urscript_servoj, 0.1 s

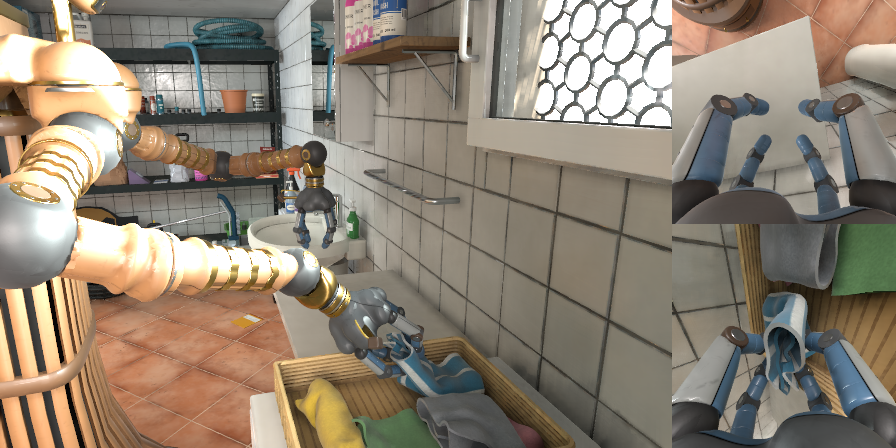R joints 95 85 -118 126 22 -40 -67, 629 -498 142, 75 -3 -66, -44 73 -53, 20, tips 0 -21 176, 19 2 175, 1 19 175, -19 -2 176. L joints 50 69 -85 109 72 -101 -9, 646 219 164, 0 0 -100, -42 91 0, 64, tips 0 42 179, 42 0 179, 0 -42 179, -42 0 179. Torso joints 359. Base. Camera 252 -1242 611, 29 92 -25, 95 -30 -1
servoj([1.6508, 1.4875, -2.0565, 2.2014, 0.3790, -0.6909, -1.1777]) # right
rq_move(228) # right
set_thumb([0.000, -0.021, 0.176]) # right
set_index([0.019, 0.002, 0.175]) # right
set_middle([0.001, 0.019, 0.175]) # right
set_ring([-0.019, -0.002, 0.176]) # right
servoj([0.8744, 1.2103, -1.4833, 1.8978, 1.2507, -1.7577, -0.1561]) # left
rq_move(171) # left
set_thumb([0.000, 0.042, 0.179]) # left
set_index([0.042, 0.000, 0.179]) # left
set_middle([0.000, -0.042, 0.179]) # left
set_ring([-0.042, 0.000, 0.179]) # left
set_torso([0.359])
set_base([0.000, 0.000, 0.0000])

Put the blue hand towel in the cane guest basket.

servoj([1.6594, 1.4962, -2.0791, 2.2123, 0.3880, -0.6941, -1.1812]) # right
rq_move(248) # right
set_thumb([0.000, -0.013, 0.172]) # right
set_index([0.007, 0.000, 0.168]) # right
set_middle([0.000, 0.008, 0.168]) # right
set_ring([-0.005, 0.000, 0.168]) # right
set_middle([0.001, -0.042, 0.178]) # left
set_ring([-0.042, 0.000, 0.180]) # left
set_base([0.000, 0.000, -0.0001])
